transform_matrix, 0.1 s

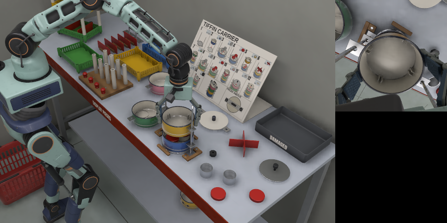R 341 -542 112, 1 0 -100, 70 -71 0, 119. Base. Camera -351 -1339 1011, 49 61 -63, 78 -63 0
matrix: 0.713 0.701 0.009 0.341 0.701 -0.713 0.004 -0.542 0.009 0.004 -1.000 0.112; gripper: 0.119
base: 0.000 0.000 0.000

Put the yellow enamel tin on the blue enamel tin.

matrix: 0.713 0.701 0.010 0.341 0.701 -0.713 0.002 -0.541 0.009 0.006 -1.000 0.094; gripper: 0.109
